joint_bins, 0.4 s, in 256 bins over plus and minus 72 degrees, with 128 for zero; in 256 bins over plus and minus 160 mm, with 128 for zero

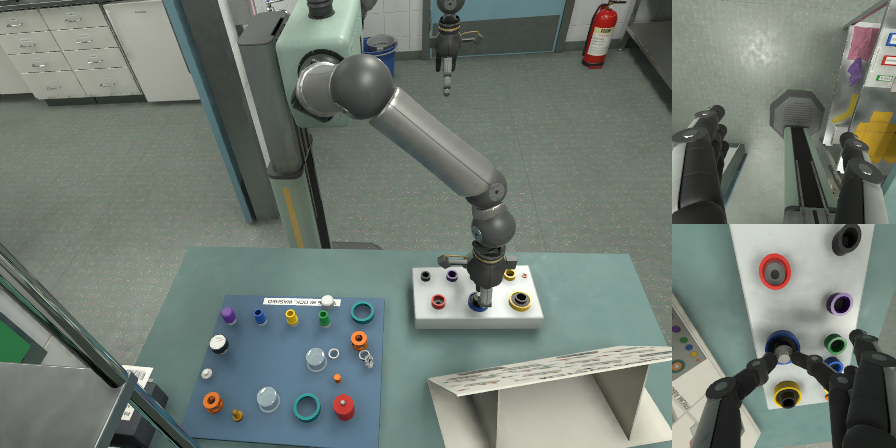R joints -33 129 -11 99 -33 28 28, 446 -542 92, 2 8 -100, -7 99 8, 14, tips 0 -17 145, 23 79 145, 0 15 146, -23 79 145. L joints 130 39 -110 135 -73 26 -86, 380 155 236, 0 0 -100, 0 -100 0, 126, tips 0 76 145, 23 -74 147, 0 -74 147, -23 -74 147. Torso joints 768. Base. Camera 312 -1157 945, -19 68 -71, 98 14 -12

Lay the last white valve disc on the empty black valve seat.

130 128 127 129 127 129 128 48 128 127 128 128 141 119 128 129 128 128 141 119 128 128 128 128 128 128 128 255 128 128 128 128 128 128 128 128 128 128 128 128 128 128 128 128
